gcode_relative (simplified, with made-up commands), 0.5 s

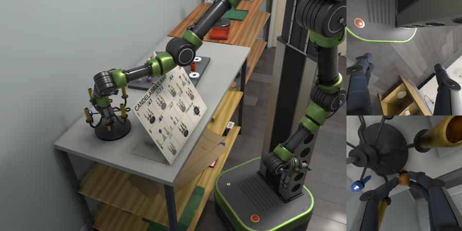R 740 -263 920, -1 -1 -100, -31 95 -1, 16, tips 0 -18 145, 12 14 147, -12 14 147. L 20 222 611, -39 0 -92, -92 0 39, 126, tips 0 75 145, 12 -74 147, -12 -74 147. Base. Camera 877 912 1810, -29 -73 -62, -91 42 -7

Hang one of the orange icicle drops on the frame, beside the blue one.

T1 G91 G1 X-0.4 Y-0.2 Z-6.5 A0.0 B0.0 C0.0 S1.8
T1 M100 (thumb) 0.0 -7.0 2.9
T1 M100 (index) 0.0 6.8 2.8
T1 M100 (middle) 0.0 6.8 2.8
